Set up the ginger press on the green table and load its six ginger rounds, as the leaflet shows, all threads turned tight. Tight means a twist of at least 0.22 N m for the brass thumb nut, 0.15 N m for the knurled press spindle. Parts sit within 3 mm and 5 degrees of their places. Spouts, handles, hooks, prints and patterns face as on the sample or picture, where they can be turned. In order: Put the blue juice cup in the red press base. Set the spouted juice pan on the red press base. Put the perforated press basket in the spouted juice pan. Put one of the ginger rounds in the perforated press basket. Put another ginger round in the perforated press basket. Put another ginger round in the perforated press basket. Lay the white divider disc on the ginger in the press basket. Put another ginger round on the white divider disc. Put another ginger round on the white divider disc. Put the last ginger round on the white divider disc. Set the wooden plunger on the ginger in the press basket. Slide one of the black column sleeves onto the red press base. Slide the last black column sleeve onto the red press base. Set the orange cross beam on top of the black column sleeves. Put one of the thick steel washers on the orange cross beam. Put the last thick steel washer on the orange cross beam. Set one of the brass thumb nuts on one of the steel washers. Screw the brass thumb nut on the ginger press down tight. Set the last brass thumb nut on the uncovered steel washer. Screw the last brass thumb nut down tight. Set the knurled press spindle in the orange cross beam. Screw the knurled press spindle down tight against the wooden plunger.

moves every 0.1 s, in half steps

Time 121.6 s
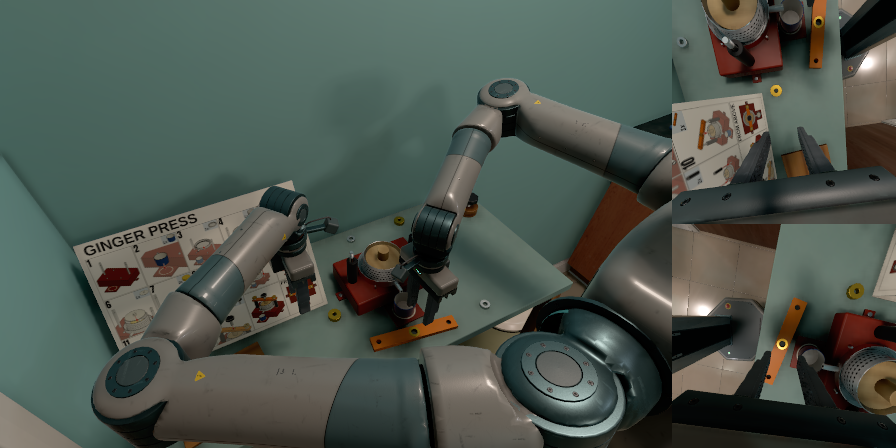C543 R540692377500600500454500589048e588599444 L473677378500600500542500409050e443610299

R491546482500542500500
R496544489500534500500
R499542492501522502500
R500528496501512502500
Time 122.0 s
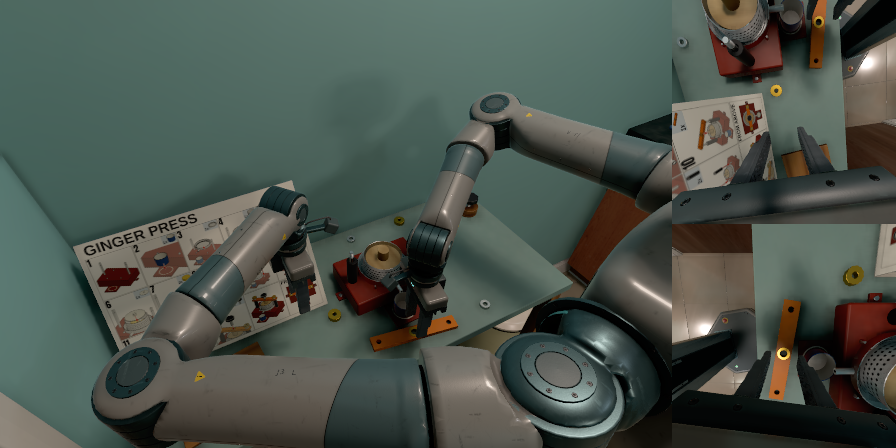C543 R539701375500600500473500596048e585606442 L473677378500600500542500409050e443610299

R503516497
hold
hold
hold
R503512501
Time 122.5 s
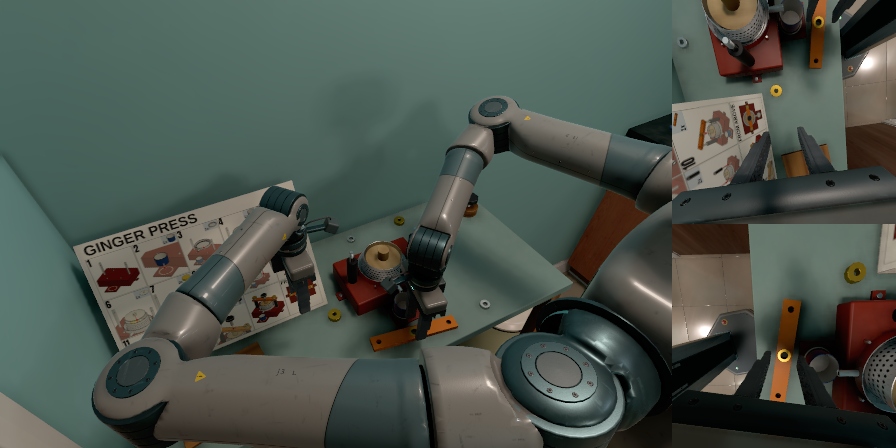C543 R539702375500600500474500597048e585608441 L473677378500600500542500409050e443610299

R503526501
R503532501
R502526499
R502516499
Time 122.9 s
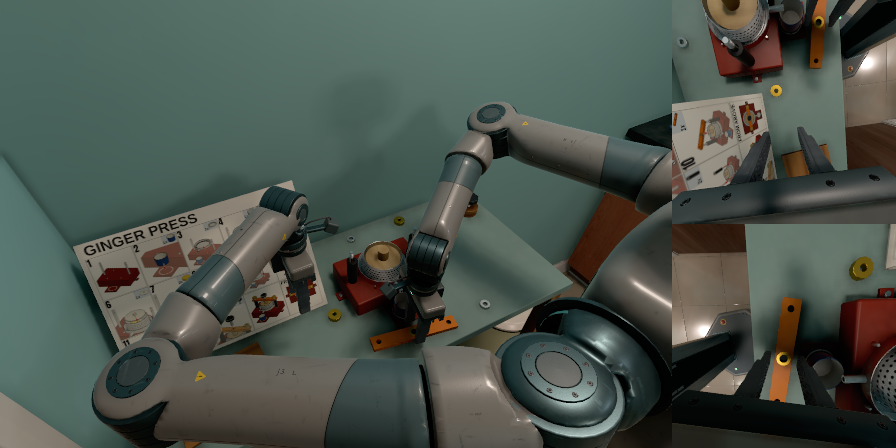C543 R538707375500600500474500597048e585612441 L473677378500600500542500409050e443610299

R502508499
R502504499
hold
hold
